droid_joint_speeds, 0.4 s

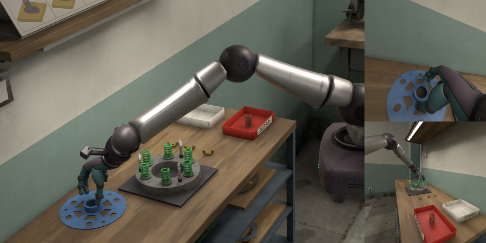R joints -14 66 20 52 116 -44 -78, 776 238 888, 18 23 -96, 79 -61 0, 61, tips 15 9 124, 24 84 126, 7 85 125, -10 40 66, -22 39 59. Torso joints 675. Camera 80 1542 1815, 27 -85 -44, -96 -26 -8

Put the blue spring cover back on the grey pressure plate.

[-0.04, 0.08, -0.10, -0.01, 0.02, 0.08, 0.06, 0.51, 0.000, 0.010, 0.000, 0.000, -0.013, 0.000, 0.000, -0.014, 0.000, 0.000, 0.000, 0.000, 0.000, 0.000, 0.000, 0.002]
